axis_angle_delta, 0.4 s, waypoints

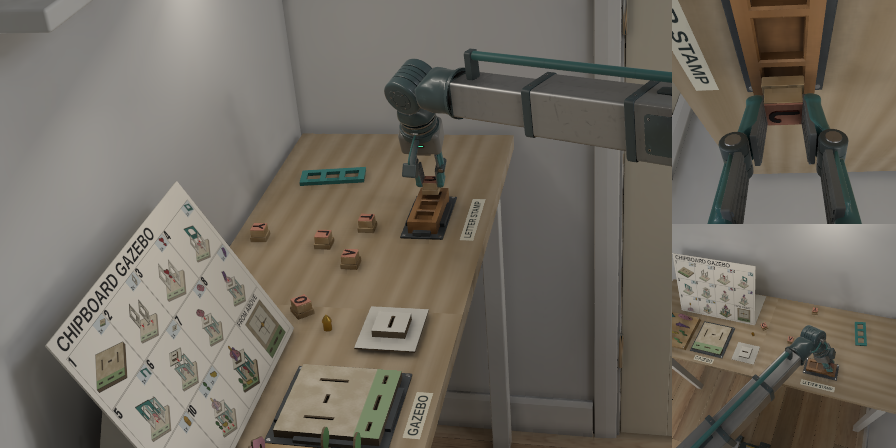R 710 -405 866, 0 -36 -93, 100 0 0, 25. Base. Camera 308 1369 1805, 28 -83 -49, -96 -25 -11

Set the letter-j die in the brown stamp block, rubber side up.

position: 0.0 0.0 -1.2; rotation: 0.98 -0.19 -0.08 0.4; gripper: 1.6
base: 0.0 0.0 0.0
